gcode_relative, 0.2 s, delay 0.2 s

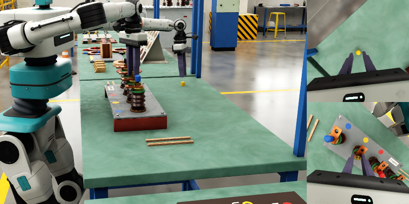R 418 31 179, 0 0 -100, -75 67 0, 28. L 571 567 65, 10 -2 -99, -17 -99 0, 37. Base. Camera 761 -1531 532, -16 95 -28, 99 17 0

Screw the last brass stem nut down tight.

T1 G91 G1 X0.0 Y0.0 Z0.0 A0.0 B0.0 C0.0 S0.2
